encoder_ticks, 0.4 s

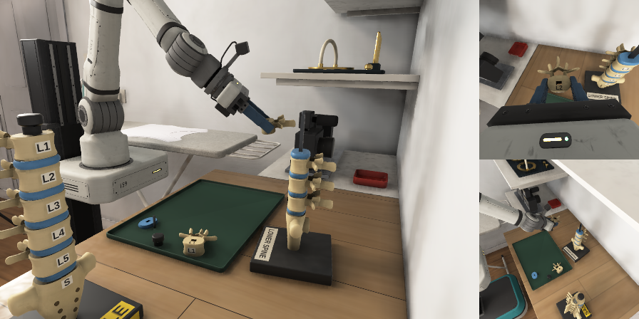R joints 17 15 116 77 33 80, 639 -55 1051, 69 35 -63, 39 -92 -8, 43. Torso joints 455. Camera 875 -694 1163, -41 87 -28, 90 43 1
2244,2214,3363,2923,2427,2959,43,455

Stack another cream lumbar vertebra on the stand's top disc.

2277,2263,3125,2596,2487,3320,41,455
